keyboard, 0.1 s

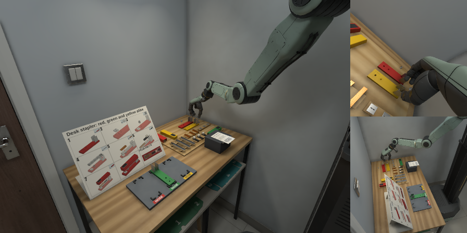R 143 511 1176, 5 100 7, -72 -2 69, 32, tips 19 31 149, 31 81 150, 8 82 150, -13 48 80. Base. Camera 1383, -1 41 91, 100 2 0

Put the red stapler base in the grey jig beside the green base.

> a3 r2 w2 x1 thumb 0 1 -1
